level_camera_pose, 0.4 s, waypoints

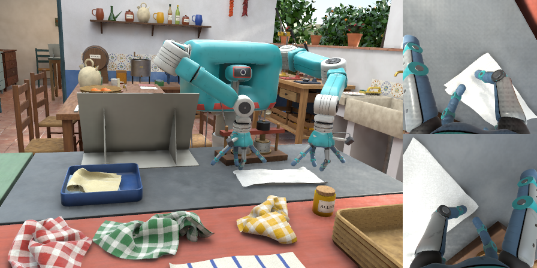R 151 423 1151, 0 100 0, -24 0 97, 20, tips 0 -17 123, 96 0 108, 0 16 123, -96 0 108. L 423 403 1123, 1 100 1, 24 0 -97, 28, tips 0 21 123, 96 0 108, 0 -20 123, -96 0 108. Base. Camera 452, 1 26 96, 100 -4 0
R538606538500600500476500597020t500500500i500500500m500500500r500500500 L606601531501600501524500403028t500500500i500500500m500500500r500500500 B500500500

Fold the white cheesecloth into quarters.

R537609538500600500476500597020 L605608530501600500524500403028t500501500m500500499r501500500
